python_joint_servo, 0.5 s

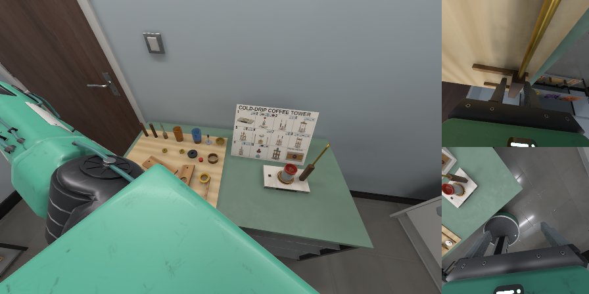R joints 108 64 -94 118 -77 97 -125, 487 -311 1148, 0 0 -100, 0 -100 0, 110. L joints 51 97 -126 123 30 -72 0, 72 611 773, -32 55 -77, -87 -50 0, 38. Torso joints 686. Base. Head 38 49. Camera 114 49 1474, 51 41 -76, 62 -78 0
right.servo_j([1.889, 1.110, -1.636, 2.053, -1.342, 1.698, -2.187])
right.gripper.move(0.110)
left.servo_j([0.898, 1.696, -2.206, 2.152, 0.516, -1.248, -0.004])
left.gripper.move(0.038)
torso.move(0.686)
base.move(0.000, 0.000, 0.000)
head.move(0.668, 0.854)

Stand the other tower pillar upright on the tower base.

left.servo_j([0.898, 1.693, -2.206, 2.152, 0.517, -1.250, -0.001])
